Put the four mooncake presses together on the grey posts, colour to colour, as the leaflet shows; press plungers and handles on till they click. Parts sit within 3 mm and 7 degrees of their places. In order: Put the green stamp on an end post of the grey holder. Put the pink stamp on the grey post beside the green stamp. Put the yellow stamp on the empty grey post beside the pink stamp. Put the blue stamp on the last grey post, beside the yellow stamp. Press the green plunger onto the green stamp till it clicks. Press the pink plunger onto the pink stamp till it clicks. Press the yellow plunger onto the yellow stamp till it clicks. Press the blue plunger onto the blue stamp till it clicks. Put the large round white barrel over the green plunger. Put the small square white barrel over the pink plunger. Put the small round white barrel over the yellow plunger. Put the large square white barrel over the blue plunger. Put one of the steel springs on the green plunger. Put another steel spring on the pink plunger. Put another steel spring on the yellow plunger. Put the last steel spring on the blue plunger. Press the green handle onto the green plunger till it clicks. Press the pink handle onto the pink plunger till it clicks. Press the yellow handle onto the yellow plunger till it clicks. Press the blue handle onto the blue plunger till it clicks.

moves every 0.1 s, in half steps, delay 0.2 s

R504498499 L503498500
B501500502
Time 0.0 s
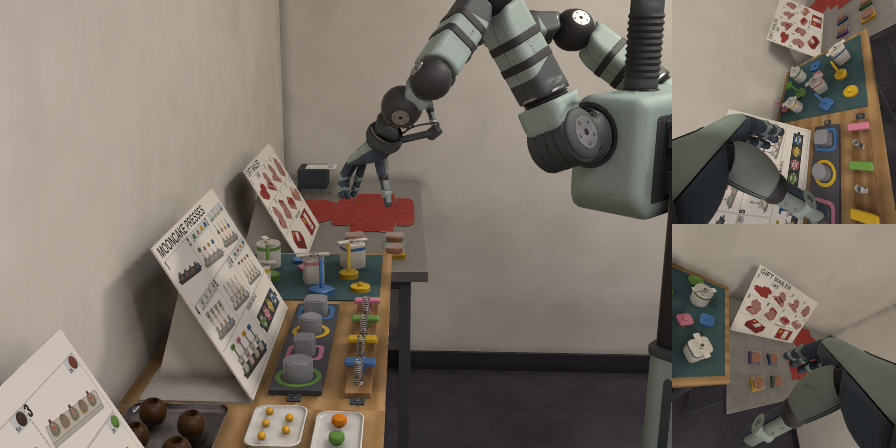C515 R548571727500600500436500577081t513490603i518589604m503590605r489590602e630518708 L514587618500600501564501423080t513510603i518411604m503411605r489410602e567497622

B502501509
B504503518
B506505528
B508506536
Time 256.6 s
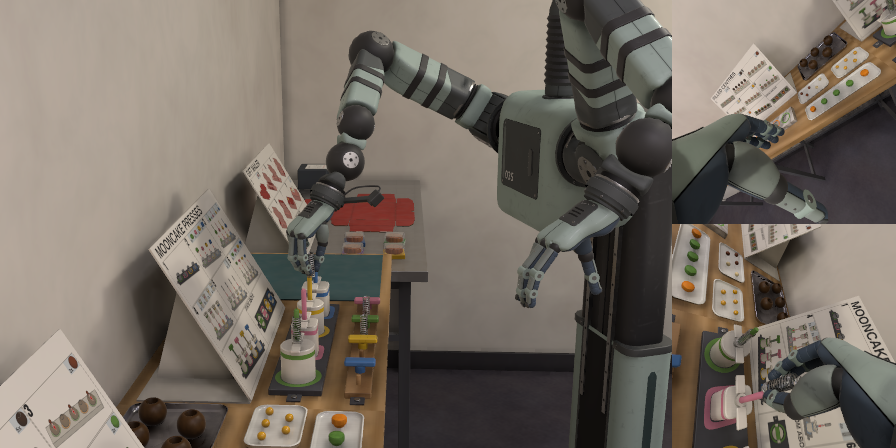C515 R484615597500600499423499436008t513527604i520548605m505548605r492536547e517528670 L567588490499600500597500524080t513510603i518411604m503411605r489410602e586497539

hold
hold
hold
R500502503
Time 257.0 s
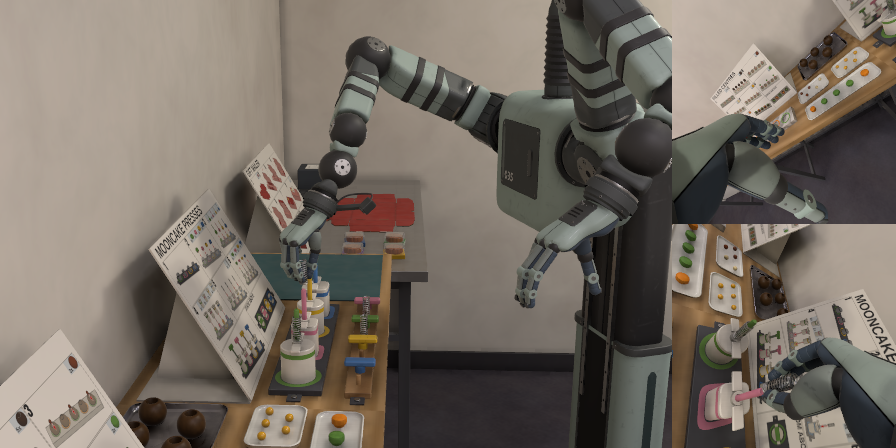C515 R483618598500600500423499436008t513527604i520548605m505548605r492536547e517529670 L567588490499600500597500524080t513510603i518411604m503411605r489410602e586497539

R500508503
R501512504
R501512504e494514502
R501514502e493518501
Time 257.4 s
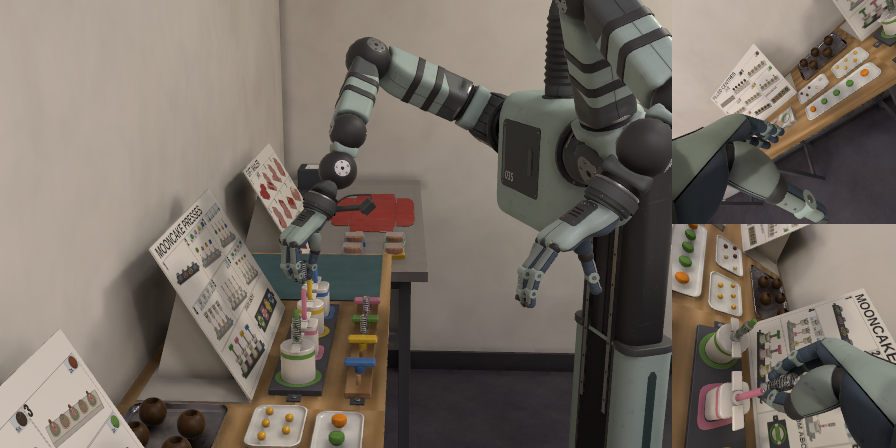C515 R483619598500600499423499436008t513527604i520548605m505548605r492536547e516530669 L567588490499600500597500524080t513510603i518411604m503411605r489410602e586497539

R501518502
R503526503
R503534503
R501538502
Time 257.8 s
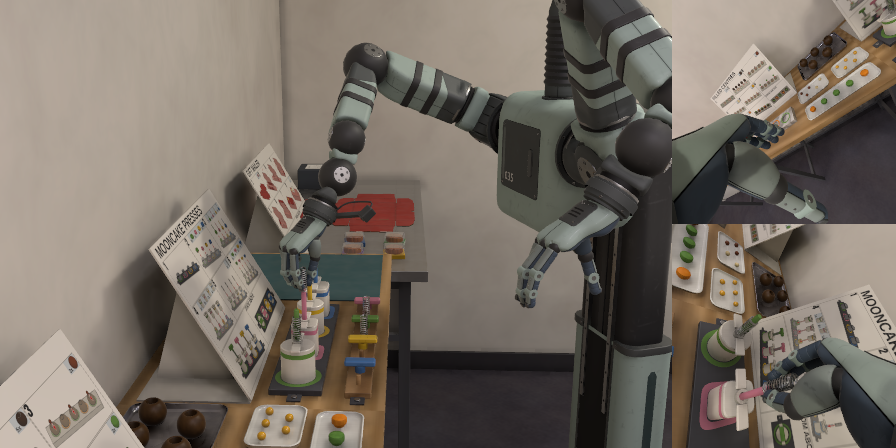C515 R482622598500600500423499436008t513527604i520548605m505548605r492536547e515533669 L567587490499600500597500524080t513510603i518411604m503411605r489410602e586497539

R501538502
R503534503
R503526503
R503516503
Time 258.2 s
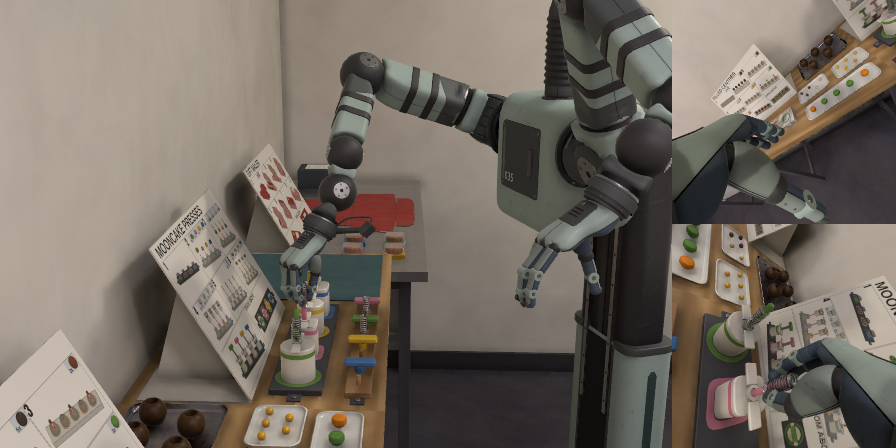C515 R482631598500600500423499436008t513527604i520548605m505548605r492536547e513538667 L567588490499600500597500524080t513510603i518411604m503411605r489410602e586497539

R501510502
hold
hold
hold
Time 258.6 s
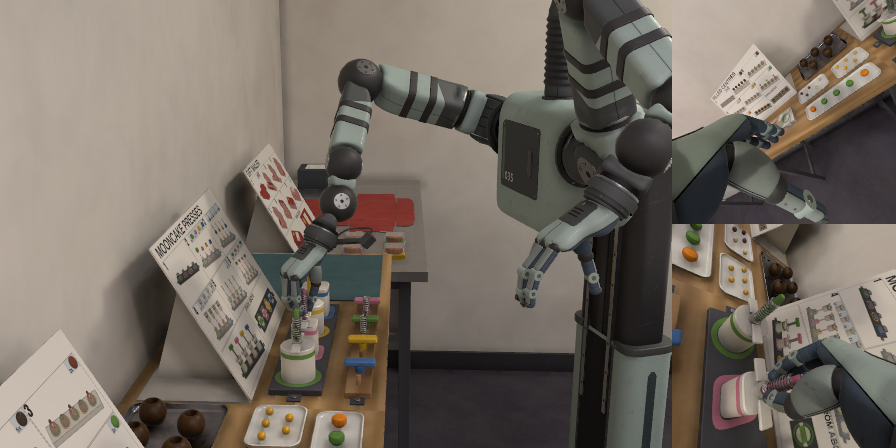C515 R482634598500600500423499436008t513527604i520548605m505548605r492536547e512540667 L567588490499600500597500524080t513510603i518411604m503411605r489410602e586497539

Rt501504499i499498499m500498499
Rt500501500i500500501m500499500
Rt500499500i500501500m500501500
hold
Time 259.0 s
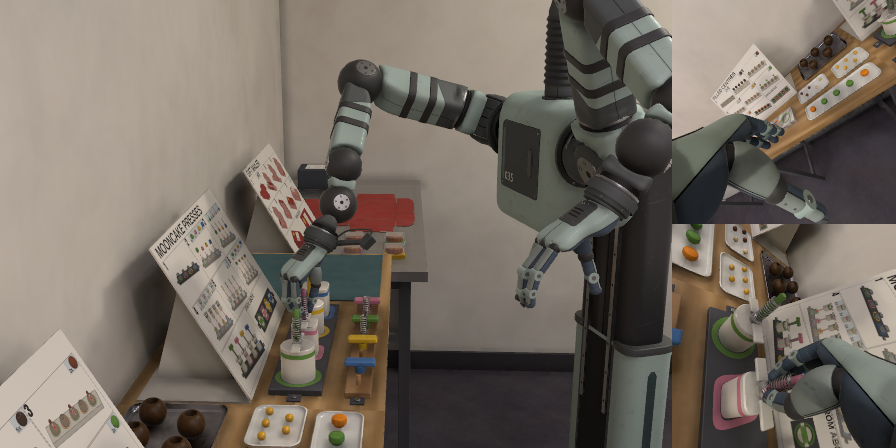C515 R482634598500600500423499436009t513527604i520549606m505548605r492536547e512540667 L567588490499600500597500524080t513510603i518411604m503411605r489410602e586497539

Rt500499500i500501500m500501500
Rt500499500i500502500m500502500
Rt500495500i500505500m500506500
Rt500492500i500509500m500510500r500499504
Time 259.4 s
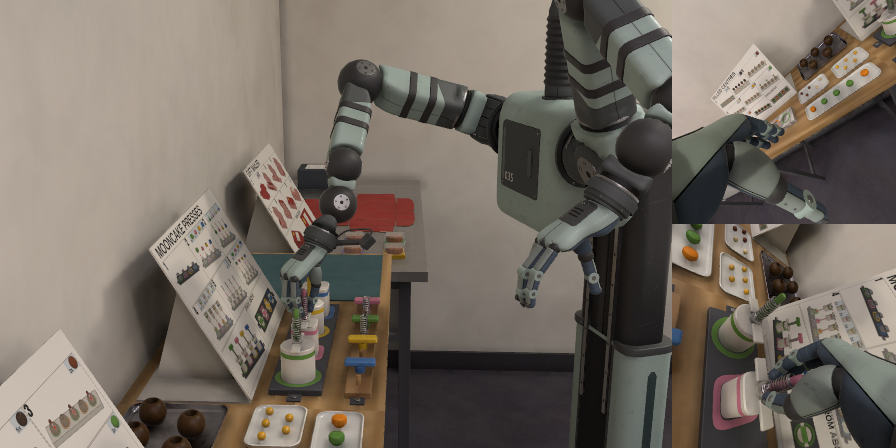C515 R482634598500600500423499436012t513525604i520550606m505550605r492536547e512540667 L567588490499600500597500524080t513510603i518411604m503411605r489410602e586497539

Ri500509500m500509500r500498505
Rr500498506
Rt500499500r500499504
Rr500500503
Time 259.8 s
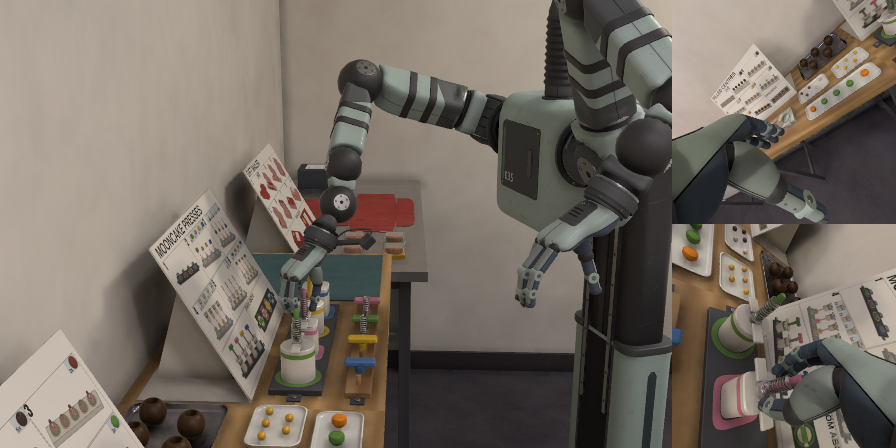C515 R482634598500600500423499436029t512518604i520560606m505560605r492534552e512540667 L567588490499600500597500524080t513510603i518411604m503411605r489410602e586497539

R503490503
R503474503
R504454502t500501500i500499500m500499500
R505436503
